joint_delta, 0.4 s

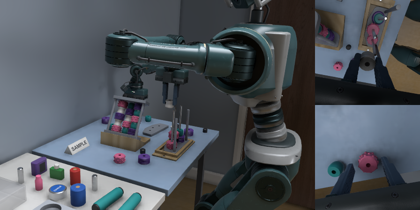R joints 80 34 -102 59 -87 71 -60, 576 -281 37, -1 1 -100, 100 -8 -1, 54. L joints 93 20 -89 124 -88 90 9, 298 20 204, 2 0 -100, -100 8 -2, 28. Torso joints 380. Base. Camera -58 1092 510, 34 -90 -28, -93 -36 4

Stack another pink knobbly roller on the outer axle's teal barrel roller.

R488494498490494485499473 L492485491521489494536487 B500500500
